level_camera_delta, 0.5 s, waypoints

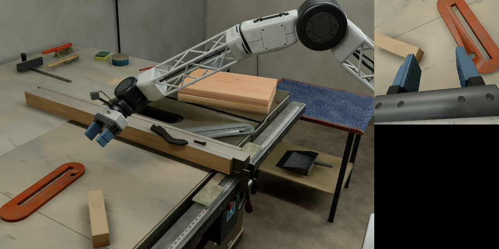R -280 636 1114, -57 54 -62, -71 5 70, 56. Camera 1672, 1 46 89, 100 -2 0

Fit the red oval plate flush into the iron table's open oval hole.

R329502447506466503500
